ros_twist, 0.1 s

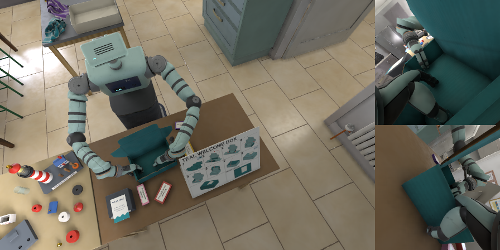R 623 -61 795, 27 20 -94, -16 97 16, 25, tips 12 21 104, 18 59 105, 3 58 105. L 597 92 794, -14 -3 -99, -17 99 -1, 74, tips 13 4 105, 18 -83 106, 4 -81 103. Base. Camera 957 177 1878, -44 10 -89, 29 95 -4

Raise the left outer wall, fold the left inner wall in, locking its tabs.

right_twist: {linear: {x: 0.000, y: -0.018, z: 0.097}, angular: {x: 0.00, y: 0.00, z: 0.00}}
right_gripper: {position: 0.030}
right_thumb: {thumb_x: 0.001, thumb_y: -0.010, thumb_z: 0.004}
right_index: {index_x: 0.000, index_y: 0.000, index_z: 0.000}
right_middle: {middle_x: 0.000, middle_y: 0.000, middle_z: 0.000}
left_twist: {linear: {x: 0.000, y: 0.000, z: 0.000}, angular: {x: 0.00, y: 0.00, z: 0.00}}
left_gripper: {position: 0.073}
left_thumb: {thumb_x: 0.000, thumb_y: 0.000, thumb_z: 0.000}
left_index: {index_x: 0.000, index_y: 0.000, index_z: 0.000}
left_middle: {middle_x: 0.000, middle_y: 0.000, middle_z: 0.000}
cmd_vel: {linear: {x: 0.000, y: 0.000}, angular: {z: 0.00}}
